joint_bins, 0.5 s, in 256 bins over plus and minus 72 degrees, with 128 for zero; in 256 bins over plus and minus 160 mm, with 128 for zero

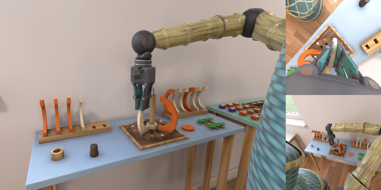R joints 117 37 69 117 -73 -77 -37, 627 -65 150, -1 -1 -100, 93 36 -1, 11. Torso joints 511. Camera 106 321 348, 78 -58 -24, -59 -81 3

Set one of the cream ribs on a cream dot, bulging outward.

128 128 128 128 127 129 128 49 128
